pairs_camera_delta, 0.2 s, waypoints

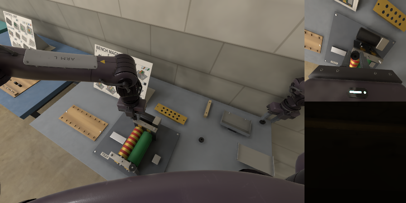R 664 101 711, 0 59 81, 94 27 -20, 39. L -81 72 587, 0 59 81, 99 14 -10, 26. Base. Camera 1511, 0 -59 -81

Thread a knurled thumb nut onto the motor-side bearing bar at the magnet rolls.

R: position x=+1 y=-1 z=+0 rotation rx=+0.0 ry=-0.2 rz=-0.2 | L: position x=+0 y=+4 z=+5 rotation rx=+0.1 ry=-0.2 rz=+0.0 grip=-2 | base forward=+0 left=+0 turn_left=+0.1
